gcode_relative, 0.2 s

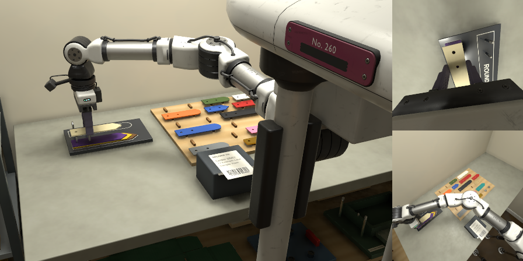R 790 336 65, -1 0 -100, 100 -3 -1, 39. Base. Camera -343 493 620, 82 -35 -45, -39 -92 1

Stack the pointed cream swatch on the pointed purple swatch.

G91 G1 X0.0 Y-0.1 Z-3.9 A0.0 B0.0 C0.0 S29.0
